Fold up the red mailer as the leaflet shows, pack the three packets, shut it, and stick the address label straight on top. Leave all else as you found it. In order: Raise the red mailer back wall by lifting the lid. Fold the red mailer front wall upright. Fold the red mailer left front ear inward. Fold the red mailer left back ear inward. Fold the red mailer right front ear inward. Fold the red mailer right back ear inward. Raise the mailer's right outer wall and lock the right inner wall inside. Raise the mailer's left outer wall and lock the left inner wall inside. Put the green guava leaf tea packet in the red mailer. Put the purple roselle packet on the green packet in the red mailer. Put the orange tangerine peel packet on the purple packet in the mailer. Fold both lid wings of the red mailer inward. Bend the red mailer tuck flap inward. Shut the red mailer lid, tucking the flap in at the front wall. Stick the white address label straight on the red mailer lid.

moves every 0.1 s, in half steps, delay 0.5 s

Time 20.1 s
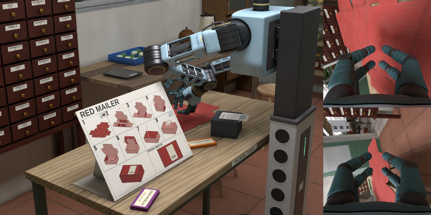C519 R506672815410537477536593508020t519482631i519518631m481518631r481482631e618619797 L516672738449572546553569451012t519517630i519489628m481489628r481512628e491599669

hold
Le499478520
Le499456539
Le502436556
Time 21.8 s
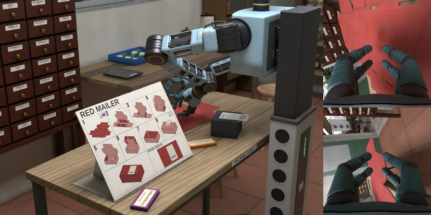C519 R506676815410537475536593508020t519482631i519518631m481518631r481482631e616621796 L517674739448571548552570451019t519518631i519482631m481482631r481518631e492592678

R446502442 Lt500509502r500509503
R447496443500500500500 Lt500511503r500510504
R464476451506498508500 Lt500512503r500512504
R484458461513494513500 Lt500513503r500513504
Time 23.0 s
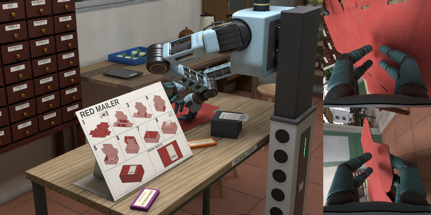C519 R496675797409531472524594525020t519482631i519518631m481520632r481482631e612627789 L518679739449570549551571451015t519514630i519482631m481482631r481514629e493600674

R529464443548452532500m500498498r500497500 Lt500519503r500519504
R531464446548452532500m500496498 Lr500520504
R533466446548452532500 Lt500520504
R535468445548454534500t500497500i500501500m500495499r500496500 Lr500520504
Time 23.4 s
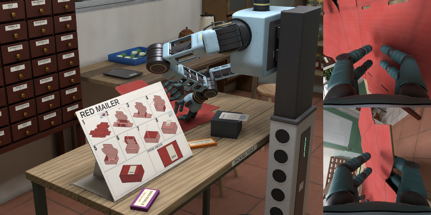C519 R502669789411526463506588547025t519480631i519522632m481524632r481480631e619628789 L517679739449570549551571452016t519515630i519482631m481482631r481514630e493599674

R540474442549458536500 Lr500521504
R544480440551462538500 Lt500520503
R549490439551466538500m500493499 Lt500521503r500521504
R551496440550466540500t500497500i500503500m500495499r500497500 Lr500522503
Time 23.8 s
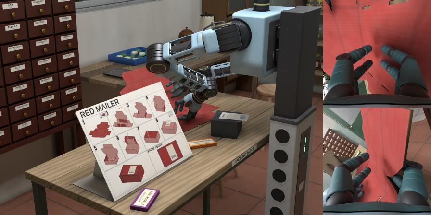C519 R507664780418523447477571567032t519477631i519525631m481528631r481478631e622628790 L517679739449570549551571452017t519516630i519482631m481482631r481515630e493599674

R554506443550468542500 Lt500521503
R556512445549466544500i500502500 Lt500521503
R555522447549468544500e537502490 Lt500522503r500522503
R552528452547470544500e535502490 Lr500523503
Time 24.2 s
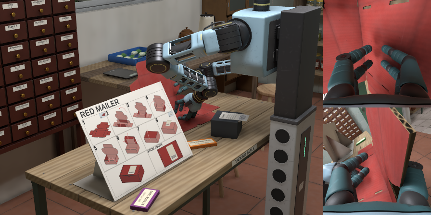C519 R513660771427524436449542575035t519474631i519526631m481529631r481474632e625627791 L517678739449570549551571452018t519516631i519482631m481482631r481516631e493599674

R539524466534480532500m500494499
R518512484517490516500
R490492506490504491500
R468478523470516470500t500498500i500502500m500497499r500498500 Lt500522503
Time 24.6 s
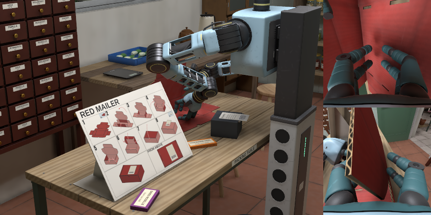C519 R522661762433527431430507571040t519472631i519528631m481529631r481472632e632627789 L517678739449570550551571452018t519517631i519482631m481482631r481517631e493599674

R458472531459522462500 Lr500523503
R460476532459524462500t500496500i500505500m500502500r500496500
R463482528462524467500m500503500 Lr500524503
R465486527464524469500m500504500 Lt500523503
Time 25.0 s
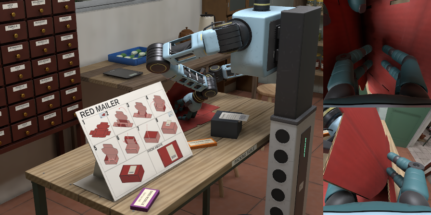C519 R527664757435529429424484563040t519472631i519528631m481528631r481472632e636628788 L517678739449570550551571452019t519517631i519482631m481482631r481517631e493599674

R459490534461526466500m500503500
R455494543454528461500m500502500
R451500550450532460500m500501500
R453506551449534462500m500501500
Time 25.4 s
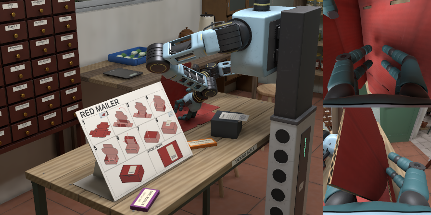C519 R522660762433527431430510571046t519469631i519531631m481528631r481469631e633627790 L517678739449570550551571452019t519517631i519482631m481482631r481517631e493599674

R465506535463528473500 Lr500525503
R481504520
hold
hold
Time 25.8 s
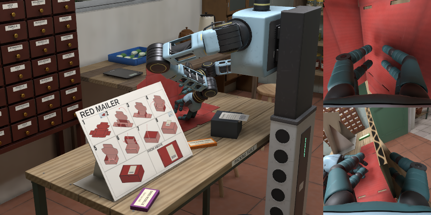C519 R514659769428524435449544574049t519467631i519533631m481533631r481468631e627627791 L517678739449570550551571452019t519518631i519482631m481482631r481517631e493599674

Lt500523503
hold
hold
Lr500525504
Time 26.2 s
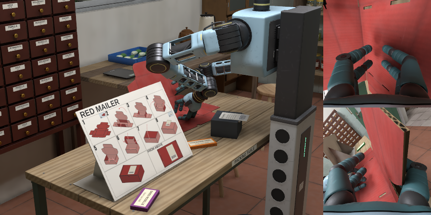C519 R510659774423523440463561570049t519467631i519533631m481533631r481468631e624627791 L517678739449570550551571452019t519518631i519482631m481482631r481518631e493599674

R498500498500500498500
hold
Lr500525503
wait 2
R527504543493506496500e520490511 L501494494497502495500
R555508582488512491500 L497472493496502491500t499529501i500494500m500494500r500531501
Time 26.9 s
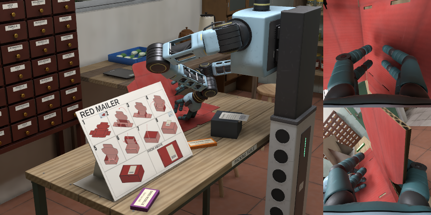C519 R510659774423523441464561571049t519467631i519533631m481533631r481468631e624627791 L517678739449570550551572452020t519518631i519482631m481482631r481518631e493599674

R574508599490512490500 L490466490496504483500t499542496i500482500m500482500r500545496
R576504581502508492500 L480472487494506472500t500544492i500478500m500478500r500547491
R572504543522502493500 L475484484494508464500r500539490
R570504510543498491500 L472496481495510460500r500530491
R568506479564494488500 L470502481495510460500t500495502i500501500m500501500r500500501e479454432
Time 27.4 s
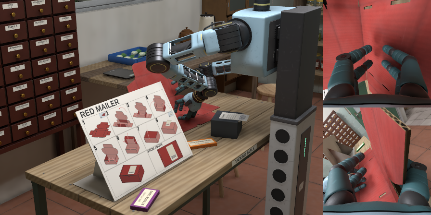C519 R510660775423523441465562570049t519467631i519533631m481533631r481468631e625627791 L517678739449570550551571452021t519519632i519482631m481482631r481519632e493599674

R569510458577492485500 L469502483495510460500t500473505i500516498m500516498r500475502e483452439
R567510448584490484500 L469500485497510460500t500462503i500531493m500531493r500457499e489460442
R566508443584490484500 L470496489497510460500t500464498i500536488m500536488r500452492e493472443
R564506443581488486500 L472494489496510462500t500500501i500484501m500484501r500504500e496480448
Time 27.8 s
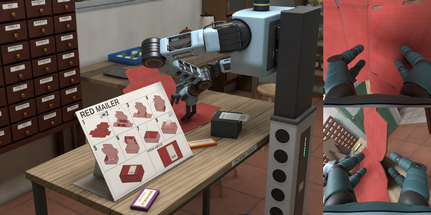C519 R522661789421527445472564571049t519467631i519533631m481533631r481468631e634622794 L515672738459578548558563448079t518558628i519463631m481463631r481552630e488592666

R563506441581488486500 L472494489496510462500t500512501i500472505m500472505r500520502e497480458
R556508437581488486500 L472496487496510462500e499482469
R544508432581492488500 L470496489497508460500e500486475
R527502445564496490500e488546483 L475496492497506467500e500492484
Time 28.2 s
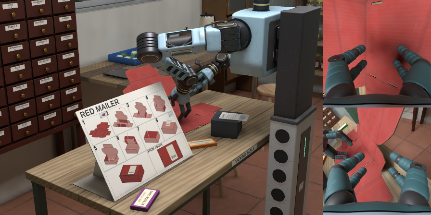C519 R533663785426553458473534590049t519467631i519533631m481533631r481468631e646610800 L510673735480586547567547443050t518541631i519475630m481475630r481537631e485585656

R514498466540498495500e481526496
Re477498511
R502500498506500499500e479480520
R496504481509498496500t500502500i500497500m500497500r500504499e466502513 L497500497497502493500
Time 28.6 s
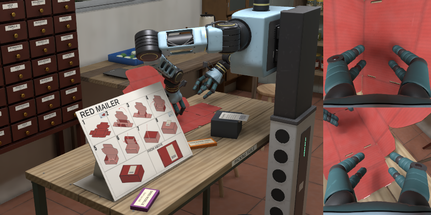C519 R544666776434573482468495595049t519467631i519533631m481533631r481468631e651602802 L506673734502589545572530438059t518540631i519464631m481464631r481537631e484581648

R487508448523496491500t500506499i500491499m500491499r500510498e440550494 L487500493496504483500
R472510405536492486500t500502499i500497499m500497500r500504499e399602466 L478500489497508470500
R456512371546490480500t500499500i500501500r500498500e355638434 L472500487496510464500
R445510348551490477500t500498501i500503501m500502501e322642400 L476498490497508467500
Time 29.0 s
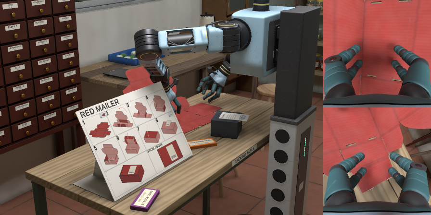C519 R547666769438578502465470589049t519467631i519533631m481533631r481468631e648605801 L503672733516589544574518435066t518541631i519459631m481459631r481541631e484580646

R439510336553490475500e304622369 L485496494499506477500
R442508333552490477500e309590347
R444508331546490480500e330558336
R451510329537492484500e359532330
